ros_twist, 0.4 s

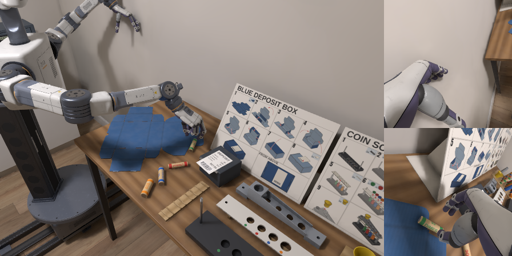R 753 -296 857, 1 0 -100, 92 -40 1, 38, tips 15 21 124, 24 73 126, 7 73 125, -10 40 66, -21 39 60. L 434 408 1093, 4 -13 -99, -99 11 -6, 96, tips 15 12 123, 21 -106 124, 4 -106 125, -12 -107 122, -23 -98 105. Base. Camera 678 -1221 1553, 6 81 -58, 100 -8 0

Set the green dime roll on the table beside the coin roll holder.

right_twist: {linear: {x: -0.004, y: 0.016, z: -0.076}, angular: {x: 0.00, y: 0.01, z: 0.00}}
right_gripper: {position: 0.038}
right_thumb: {thumb_x: 0.000, thumb_y: 0.000, thumb_z: 0.000}
right_index: {index_x: 0.000, index_y: 0.000, index_z: 0.000}
right_middle: {middle_x: 0.000, middle_y: 0.000, middle_z: 0.000}
right_ring: {ring_x: 0.000, ring_y: 0.000, ring_z: 0.000}
right_little: {little_x: 0.000, little_y: 0.000, little_z: 0.000}
left_twist: {linear: {x: 0.000, y: 0.000, z: 0.000}, angular: {x: 0.00, y: 0.00, z: 0.00}}
left_gripper: {position: 0.096}
left_thumb: {thumb_x: 0.000, thumb_y: 0.000, thumb_z: 0.000}
left_index: {index_x: 0.000, index_y: 0.000, index_z: 0.000}
left_middle: {middle_x: 0.000, middle_y: 0.000, middle_z: 0.000}
left_ring: {ring_x: 0.000, ring_y: 0.000, ring_z: 0.000}
left_little: {little_x: 0.000, little_y: 0.000, little_z: 0.000}
cmd_vel: {linear: {x: 0.000, y: 0.000}, angular: {z: 0.000}}
